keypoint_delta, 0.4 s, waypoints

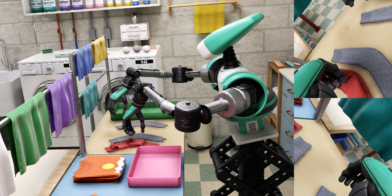R -190 585 1706, 0 100 -1, -90 0 -44, 33, tips 15 23 124, 21 71 125, 4 71 125, -12 72 122, -27 74 109. L -89 601 1476, 21 97 -10, 88 -23 -41, 35, tips 15 -22 124, 21 -72 125, 4 -72 125, -12 -73 122, -27 -74 109. Base. Camera 675, -2 29 96, 100 8 0

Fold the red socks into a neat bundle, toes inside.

R500500500497499497505499501t500500500i500499500m500500500r500500500l500500500 L600522445457518512451495527t500500500i500499500m500500500r500500500l500499500 B500500500
